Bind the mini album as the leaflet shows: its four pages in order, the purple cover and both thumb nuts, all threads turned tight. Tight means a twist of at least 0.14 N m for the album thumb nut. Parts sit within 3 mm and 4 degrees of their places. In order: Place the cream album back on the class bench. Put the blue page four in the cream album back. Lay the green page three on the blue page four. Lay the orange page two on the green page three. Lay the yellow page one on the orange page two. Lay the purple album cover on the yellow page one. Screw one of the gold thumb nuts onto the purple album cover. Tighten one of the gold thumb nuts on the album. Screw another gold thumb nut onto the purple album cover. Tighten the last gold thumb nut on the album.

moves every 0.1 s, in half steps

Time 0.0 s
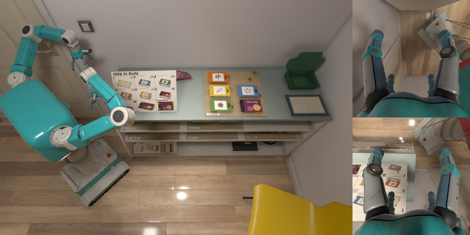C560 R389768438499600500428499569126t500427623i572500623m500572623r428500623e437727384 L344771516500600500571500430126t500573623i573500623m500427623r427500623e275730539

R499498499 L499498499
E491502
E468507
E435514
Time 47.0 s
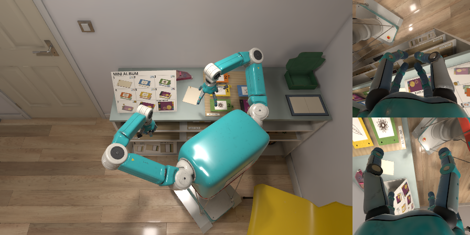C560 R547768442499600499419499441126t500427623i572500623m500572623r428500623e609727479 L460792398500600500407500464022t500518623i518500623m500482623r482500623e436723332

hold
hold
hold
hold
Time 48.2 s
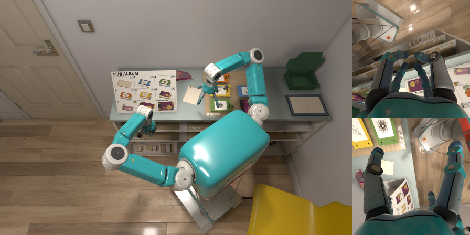C560 R547768441499600499419499441126t500427623i589500615m500572623r411500615e609727479 L460793398500600500407500464022t500518623i518500623m500482623r482500623e436723332

Ri508500494r492500494
hold
hold
R499508508500506500500t500505500m500495500
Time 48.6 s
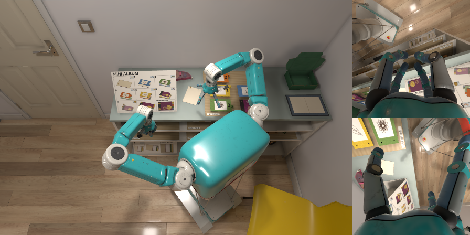C560 R547768441499600499419499441126t500427623i596500609m500572623r404500609e609727479 L460792398500600500407500464022t500518623i518500623m500482623r482500623e436723332

R493520521500512500500
R487538539500522500500t500505500
R482554555500530500500t500504500m500496500
R479566564502534500500t500503501i499500501m500494501r501500500
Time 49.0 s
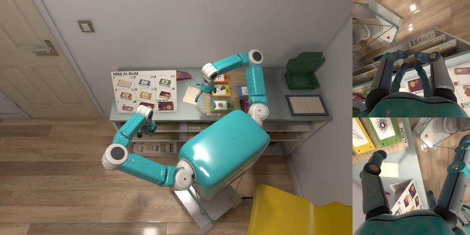C560 R544776450500600499411499454120t500433623i596500608m500567623r404500608e610732481 L460792398500600500407500464022t500518623i518500623m500482623r482500623e436723332

R477570568502538500500t500513502i497500502m500479503r503500502
R475572572502540500500t500501501i499500500m500496501r500500499
R475570572500540500500t500511501i498500501m500483501r502500502
R475564574500540500500t500494498i502500498m500510497r499500499
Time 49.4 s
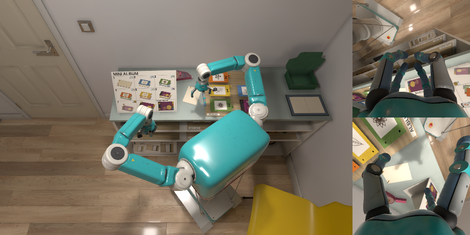C560 R539792465500600499402500481102t500440625i594500610m500555626r405500609e610741483 L460792398500600500407500464022t500518623i518500623m500482623r482500623e436723332

R473560576502542500500i501500499r498500499e488530505
R474556578502544500500m500513498e482528503
R473554574502542500500i501500500e474526502
R477556566502536500500
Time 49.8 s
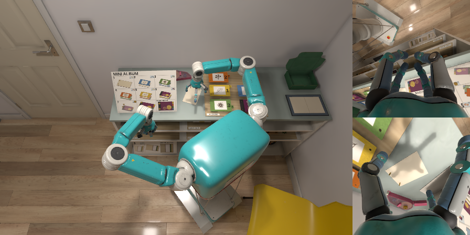C560 R533805482500600499401501514115t500435623i595500609m500564623r403500608e605748484 L460792398500600500407500464022t500518623i518500623m500482623r482500623e436723332

R484558551502528500500i501500500
R489556537502520502500
R490550527502516502500
R493536519502510500500
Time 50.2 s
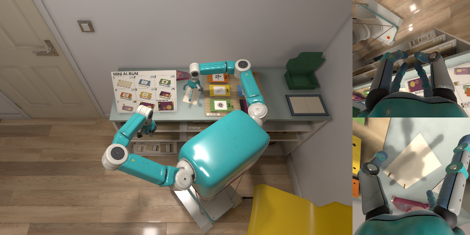C560 R530816491500600500404500529117t500435623i596500609m500565623r403500608e601755484 L460792398500600500407500464022t500518623i518500623m500482623r482500623e436723332

R497522510502506500500
R498510504
hold
hold
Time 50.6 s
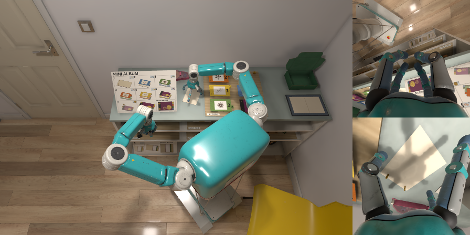C560 R529821493500600500406500533117t500435623i596500609m500565623r403500608e600757484 L460792398500600500407500464022t500518623i518500623m500482623r482500623e436723332

hold
hold
R502496498
R502494498
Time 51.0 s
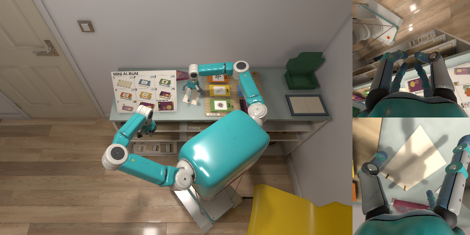C560 R529821493500600500406500533117t500435623i596500609m500565623r403500608e600757484 L460792398500600500407500464022t500518623i518500623m500482623r482500623e436723332

R502494498
R502494498
hold
hold
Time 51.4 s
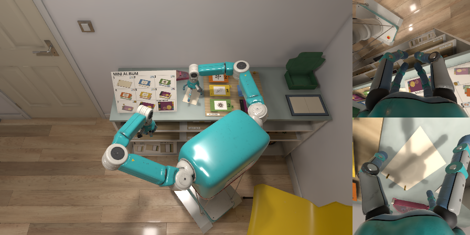C560 R529821493500600500406500533117t500435623i596500609m500565623r403500608e600756484 L460792398500600500407500464022t500518623i518500623m500482623r482500623e436723332

R518496499500492500500
R538494501498482500500
R566494503498466500500
R590492503500454500500
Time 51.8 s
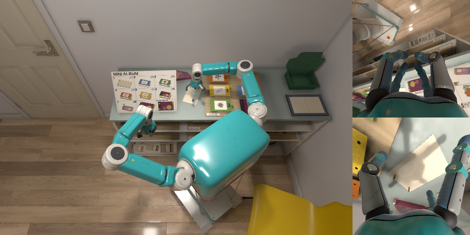C560 R537820494500600500402500520117t500435623i595500609m500565623r403500608e608756485 L460793398501600500407500464022t500518623i518500623m500482623r482500623e436723332

R607492504500446500500
R613492506498442500500e603478488
R613494506498442500500
R613496506498440498500
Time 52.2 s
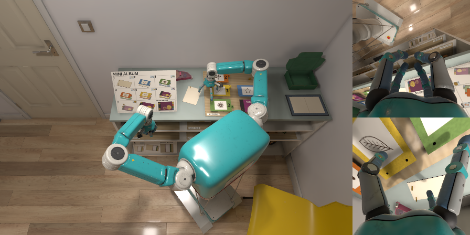C560 R557819495500600500401500483117t500435623i595500609m500565623r403500608e631751482 L460793398501600500407500464022t500518623i518500623m500482623r482500623e436723332

R613498506500440498500
R615498506500440500500
R613496506498442500500
R613496506498442500500
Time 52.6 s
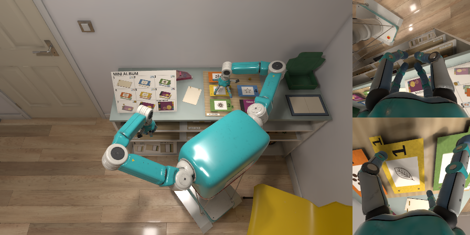C560 R585819497500600500422500438117t500435623i595500609m500565623r403500608e651747473 L460792398501600500407500464022t500518623i518500623m500482623r482500623e436723332

R613498506500440500500
R615498506500440498500
R615496504498440498500
R613496504498440500500
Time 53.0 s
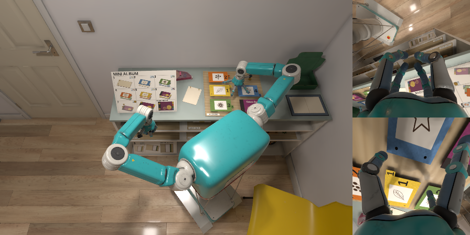C560 R610819498500600500456500410117t500435623i595500609m500565623r403500608e666740460 L460792398501600500407500464022t500518623i518500623m500482623r482500623e436723332

R609496506500442500500
R601496505500446500500
R577496504500460500500
R548498503500474500500
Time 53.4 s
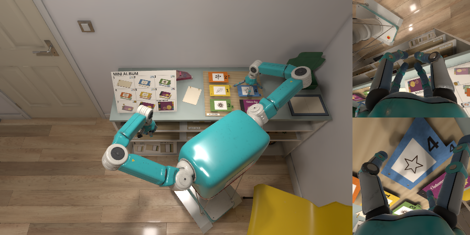C560 R630819500500600500492500400117t500435623i595500609m500565623r403500608e673734449 L461792398500600500407500464022t500518623i518500623m500482623r482500623e436723332

R522498500500486498500
hold
R500498500500500500500
R500498500
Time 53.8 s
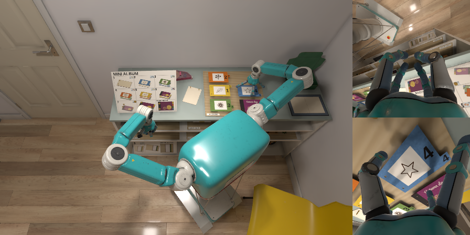C560 R633819500500600500498500400117t500435623i595500609m500565623r403500608e673733448 L460792398500600500407500464022t500518623i518500623m500482623r482500623e436723332

hold
hold
R500504500
R498510502t500502500m500498500
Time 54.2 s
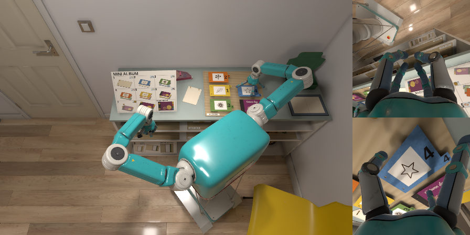C560 R633820500500600500498500400117t500435623i595500609m500565623r403500608e673733448 L460792398500600500407500464022t500518623i518500623m500482623r482500623e436723332

R498520504t500505501i499500500m500495501r501500501
R498528504t500502500i501500499m500498500
R500528502t500503501i500500499m500496501
R502526500t500498500i503500498m500501500
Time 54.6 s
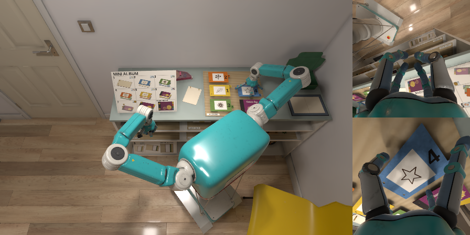C560 R633826501500600500498500400110t500438624i593500611m500561624r404500609e672735451 L460792398500600500407500464022t500518623i518500623m500482623r482500623e436723332

R502518500t500502501i501500499m500496501
R500512500t500502500i499500500m500496500r502500502
Rt500502500i501500499m500499500r500500499
Rt500498499i502500498m500503499
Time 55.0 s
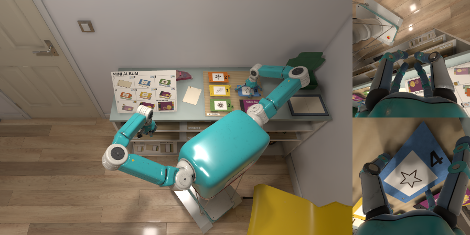C560 R633829501500600500498500400106t500440624i594500610m500559624r406500610e671737452 L460792398500600500407500464022t500518623i518500623m500482623r482500623e436723332

Rt500502499m500499499
Rt500502500i501500499m500497500r498500498
Rt500504500i497500503m500495500r499500499
Rt500501500i501500500m500500499r496500497
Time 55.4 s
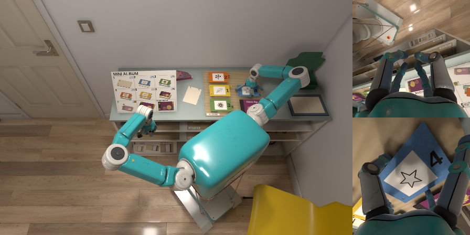C560 R633829501500600500498500400104t500441623i595500609m500558624r407500612e671737452 L460792398500600500407500464022t500518623i518500623m500482623r482500623e436723332

Rt500504500i498500501m500496500r498500498
Ri498500501r499500499
Rt500504500i497500502m500494501r501500501
Ri499500501m500493501
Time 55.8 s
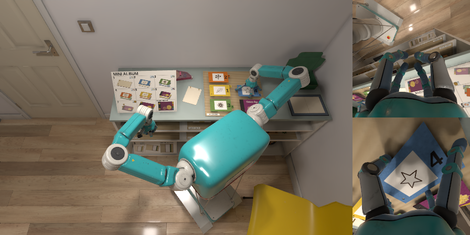C560 R633828501500600500498500400102t500442623i590500613m500558623r409500613e671737452 L460792398500600500407500464022t500518623i518500623m500482623r482500623e436723332

hold
R502492498r501500500
R500484498t500504501i501500499m500495501
R500472500
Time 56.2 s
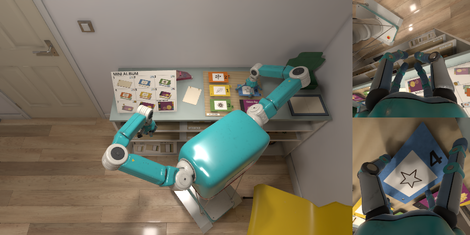C560 R633826501500600500498500400102t500442623i591500613m500557624r410500614e672736452 L460792398500600500407500464022t500518623i518500623m500482623r482500623e436723332

R500462500r503500502
R502464498t500504500i499500501m500494500
R500472498
R500482500
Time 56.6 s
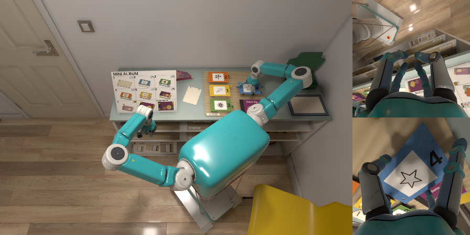C560 R633820501500600500498500400102t500442623i590500614m500557623r413500615e673734449 L460792398500600500407500464022t500518623i518500623m500482623r482500623e436723332

Ri500500499r501500501
hold
Rt500503500m500496500
Ri503500498r499500499
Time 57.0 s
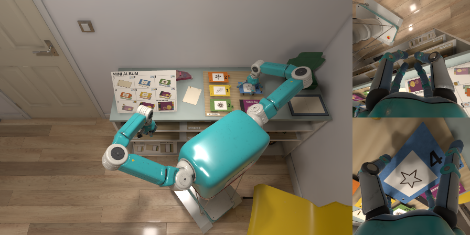C560 R633820501500600500498500400102t500442623i587500616m500557623r413500616e673734449 L460792398500600500407500464022t500518623i518500623m500482623r482500623e436723332

Rt500502500m500497500r498500498
R500500498i505500496m500498501r497500498
Ri504500496r496500497
Rt500501500
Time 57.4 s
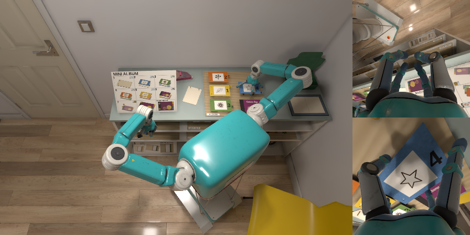C560 R633820501500600500498500400103t500442623i590500614m500558623r410500614e673734449 L460792398500600500407500464022t500518623i518500623m500482623r482500623e436723332

Rt500503501i503500497m500495501r498500498
Ri503500498m500494501r500500501
Rt500504500i502500498m500494500r502500502
R494498500500504500500t500504500r503500503
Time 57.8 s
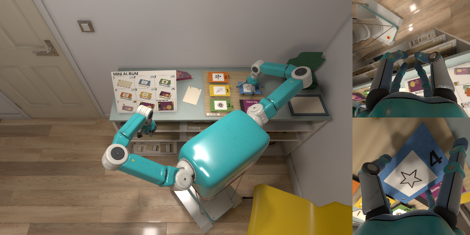C560 R633820501500600500497500400102t500442623i591500613m500557624r410500613e673734449 L460792398500600500407500464022t500518623i518500623m500482623r482500623e436723332

R480496499500512500500r503500502
R456496497500522500500i497500502r501500500
R429496493500536500500i496500503r499500499
R413496492502546500500
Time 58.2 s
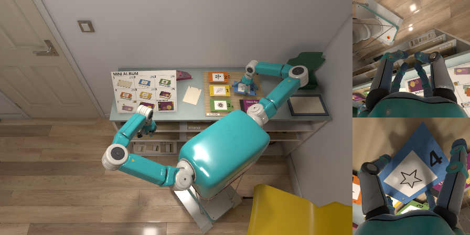C560 R623820500500600500481500402102t500442623i589500614m500557623r414500617e670736453 L460792398500600500407500464022t500518623i518500623m500482623r482500623e436723332

R403496493502550500500t500503501m500496501r495500496
R399496491500552500500i501500500m500497501r495500496e458524553
R399496493500554500500t500502500r495500496
R399496493502554500500t500503500i501500499m500495500
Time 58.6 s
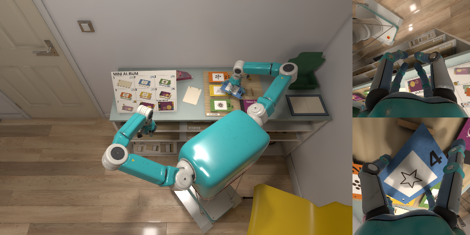C560 R599819499500600500441500419102t500442623i589500614m500558624r412500615e662742465 L460792398500600500407500464022t500518623i518500623m500482623r482500623e436723332

R399498491502554500500i502500498m500494500
R401498491500552502500t500504500r497500498
R399498491500554502500i499500501
R399498491502554500500i497500502
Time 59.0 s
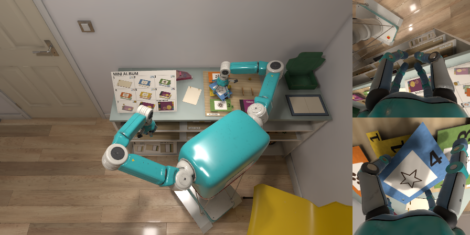C560 R577819497500600500414500448102t500442623i590500614m500557623r409500613e647748475 L460792398500600500407500464022t500518623i518500623m500482623r482500623e436723332

R399498491502552500500t500503501i497500502m500496501e415520538
R399498493502554502500i500500499m500497501e412516534
R401498491500554502500t500502500i502500498r499500499e408514527
R401502491500554502500t500503500i503500498m500495500
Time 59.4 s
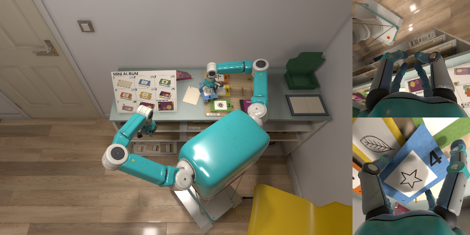C560 R555820495500600500401500486102t500442623i589500614m500558623r409500613e628752483 L460793398500600500407500464022t500518623i518500623m500482623r482500623e436723332

R399504491502554502500i501500500m500493500
R401506491502552500500t500504500i499500501r501500501
R407506493500548500500i497500502r503500502
R425506493500540502500m500496501r502500502
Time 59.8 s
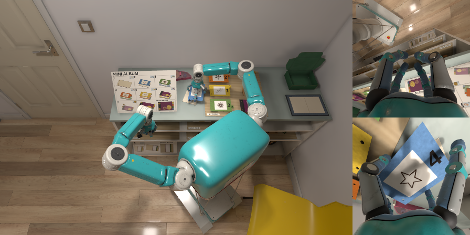C560 R536821494501600500402501519102t500442623i588500615m500557623r409500613e608756485 L460792398500600500407500464022t500518623i518500623m500482623r482500623e436723332

R447504494502528502500t500503501i499500500m500497501r501500500
R472500496502516502500t500502501i502500499m500498501
R490498499i503500498m500496500r499500499
Rt500504500i502500499m500494500r501500500
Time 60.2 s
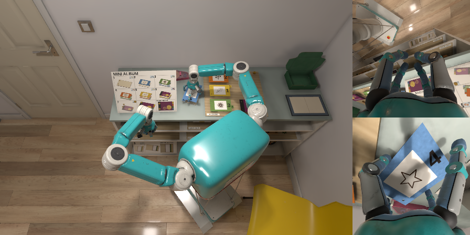C560 R528822493500600500406500533102t500442624i589500614m500558623r410500613e600758484 L460792398500600500407500464022t500518623i518500623m500482623r482500623e436723332

R502496500500500500500i499500501m500493500r502500501
Ri498500501r503500502
Rm500494501
R502500498t500503500m500496500r500500501
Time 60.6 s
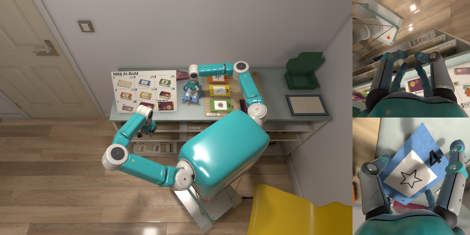C560 R529822493500600500406500533102t500442623i587500615m500557623r412500615e600758484 L460792398500600500407500464022t500518623i518500623m500482623r482500623e436723332

R502504498i501500499m500497500r499500500
R502510500t500502500i503500498m500498500r498500499
R500514500i504500498r498500498
R500518498i504500498r497500498
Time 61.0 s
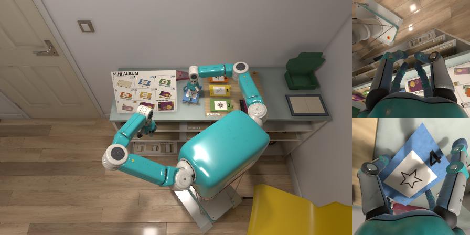C560 R529825493500600500406500533102t500442623i591500613m500558623r410500614e600759484 L460793398500600500407500464022t500518623i518500623m500482623r482500623e436723332

R502518498i503500498m500498501r497500497
R502518498t500501500i502500498
R502516498i502500498r498500498
R500512500t500503501m500494501
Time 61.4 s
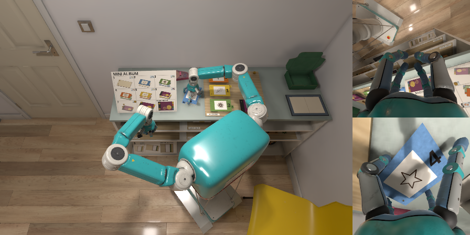C560 R529830493500600500406500533103t500442623i591500613m500558623r410500614e600762484 L460793398500600500407500464022t500518623i518500623m500482623r482500623e436723332

R500506500t500504501i501500499m500493501r497500498
Rr498500499
R502500498i500500499r499500499
hold
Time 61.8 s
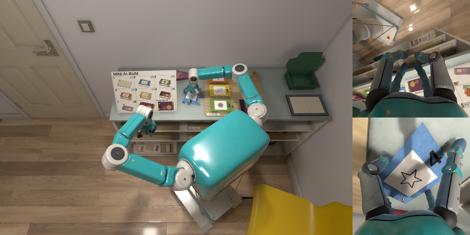C560 R529831493500600500406500533102t500442623i589500614m500557624r409500613e600762484 L460792398500600500407500464022t500518623i518500623m500482623r482500623e436723332

Ri501500499
Rr499500499
Rt500502500i502500499m500497500r499500499
R500494500t500501500i501500499m500501500r499500499
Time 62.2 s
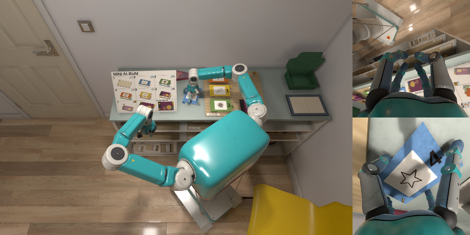C560 R529831493500600500406500533102t500442623i588500616m500557624r411500615e600763484 L460792398500600500407500464022t500518623i518500623m500482623r482500623e436723332

Rt500498500m500502500
Rt500497500m500503500
R502496498t500495500m500504500
Rt500494500i502500498m500505500r495500496
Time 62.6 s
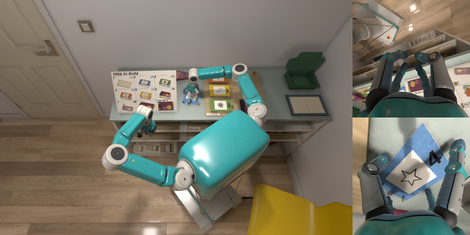C560 R529830493500600500406500533108t500439623i589500615m500560624r413500616e600762484 L460793398500600500407500464022t500518623i518500623m500482623r482500623e436723332

Rt500495500i504500497m500505500r493500494
Ri506500495r494500495
Rr495500496
R500492500i504500497
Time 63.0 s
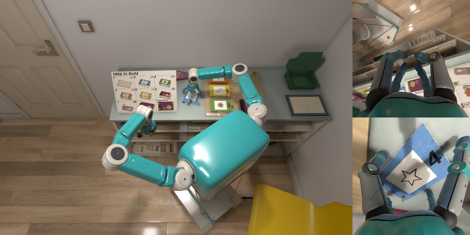C560 R529830493500600500406500533118t500434623i594500610m500565624r410500614e600762484 L460792398500600500407500464022t500518623i518500623m500482623r482500623e436723332

R502484500
R504472498500496500500e504480500
R510464493500492500500t500501500i500500499m500499500r495500495
R523462486500476500500t500505501i499500500m500495501r496500496
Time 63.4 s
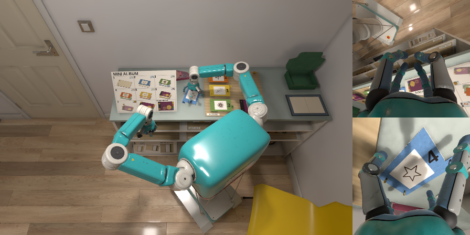C560 R530825492500600500404500528117t500435623i595500609m500565624r408500613e601759484 L460792398500600500407500464022t500518623i518500623m500482623r482500623e436722332

R539468479500458500500t500501500i500500499m500499500r495500496
R552472474500444500500
R562480467498434498500i502500498m500502499
R566488465498430498500i502500498r497500497
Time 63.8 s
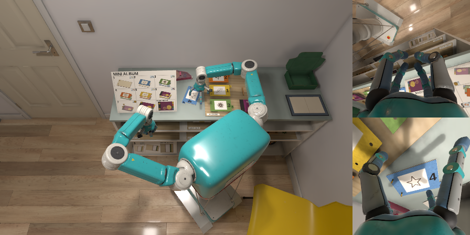C560 R542820487500600500401500485115t500435623i592500612m500564623r405500610e612755484 L460792398500600500407500464022t500518623i518500623m500482623r482500623e436722332

R566492465498430500500
R566496465500430500500i502500498e560484494
R564496467500430500500i502500498r497500497
R566496467498430498500
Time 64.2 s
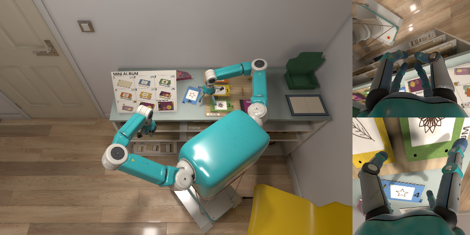C560 R556819479500600500423500437116t500435623i590500613m500565623r406500611e626752483 L460793398501600500407500464022t500518623i518500623m500482623r482500623e436723332

R566498467498430498500r497500497
R566498465500430500500r497500497
R566498465500430500500
R562496467498432498500
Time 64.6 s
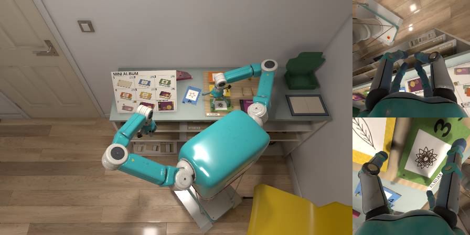C560 R570819472500600501465500406116t500435623i590500614m500565623r406500610e639749479 L460792398501600500407500464022t500518623i518500623m500482623r482500623e436723332

R558496470498436498500
R544496477500452500500
R531498484500468500500
R516498493500482500500
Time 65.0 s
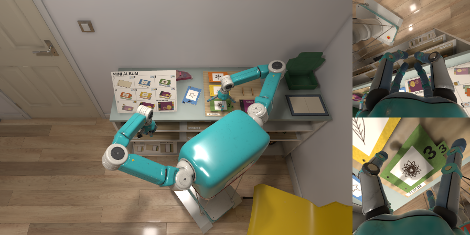C560 R579819468500600500497500400116t500435623i590500614m500565623r406500610e649747475 L460792398500600500407500464022t500518623i518500623m500482623r482500623e436723332

R506498498
hold
hold
R500504500
R500510500t500501500i506500495m500499500r498500498
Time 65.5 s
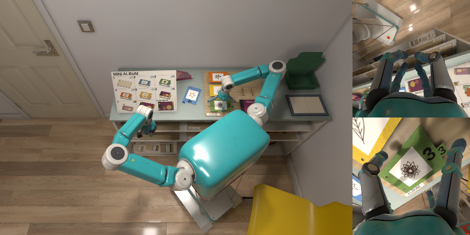C560 R579820468500600500498500400116t500435623i590500614m500565623r406500610e649747474 L460792398500600500407500464022t500518623i518500623m500482623r482500623e436723332

R502520500t500504501i505500496m500493502r499500499
R502526500t500502500i506500495m500498500r498500498
R502528500t500503500i503500497m500494501r498500498
R500524498t500502500i499500500r500500499e490510505
